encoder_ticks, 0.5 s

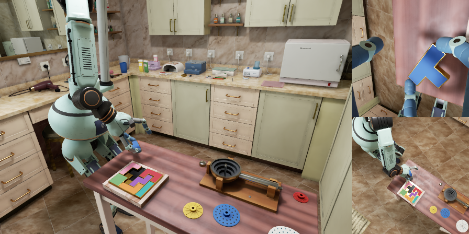R joints 43 32 121 69 48 29, 372 -175 77, 40 45 -80, -54 -58 -60, 78, tips 0 -47 147, 40 22 146, -41 23 147. Torso joints 236. Base. Camera 798 -749 499, -38 82 -42, 91 40 -4
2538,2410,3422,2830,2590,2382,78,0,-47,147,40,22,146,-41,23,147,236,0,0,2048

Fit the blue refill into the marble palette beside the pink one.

2512,2406,3416,3220,2394,2520,62,0,-47,147,31,21,145,-31,21,145,236,0,0,2048
